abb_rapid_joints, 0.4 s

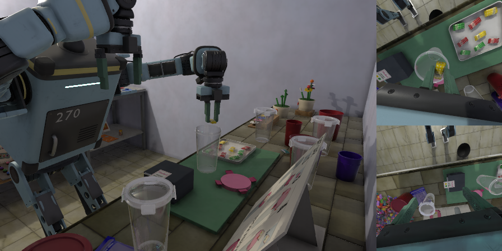R joints 133 23 -67 99 -69 116 -96, 423 -92 367, 0 0 -100, 0 100 0, 110. L joints 129 42 -93 93 99 -94 10, 543 232 211, 1 0 -100, 66 75 1, 23. Torso joints 404. Base. Camera 898 -572 450, -47 83 -29, 87 50 2
T_ROB_R: MoveAbsJ [132.8,23.5,-66.9,99.4,-69.0,115.8,-96.2], vmax, fine, tool0;
T_ROB_R: g_MoveTo 110.0;
T_ROB_L: MoveAbsJ [128.7,41.9,-92.7,93.0,98.6,-94.4,9.9], vmax, fine, tool0;
T_ROB_L: g_MoveTo 22.8;
Set_torso [403.8];
Set_base [0.0,0.0,0.0];

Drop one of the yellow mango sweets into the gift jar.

T_ROB_L: MoveAbsJ [127.7,39.9,-92.5,93.4,98.1,-93.7,11.6], vmax, fine, tool0;
T_ROB_L: g_MoveTo 18.3;
Set_base [-0.1,-0.1,0.0];
